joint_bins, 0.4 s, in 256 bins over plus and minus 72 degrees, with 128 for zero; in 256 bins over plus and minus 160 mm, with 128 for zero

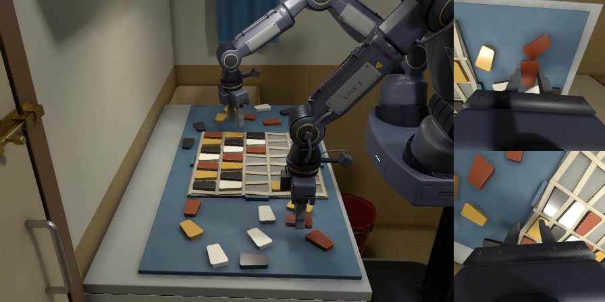R joints -13 58 -13 68 -15 64 -22, 578 -173 68, -10 -9 -99, -57 82 -2, 40. L joints 15 29 -5 107 -27 40 -1, 422 340 69, 0 0 -100, 4 100 0, 35. Torso joints 540. Base. Camera 533 1101 650, 5 -88 -48, -100 -5 -2

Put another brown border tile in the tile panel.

143 140 144 97 115 137 55 111 107 142 132 117 127 134 155 59 128 128 128 128
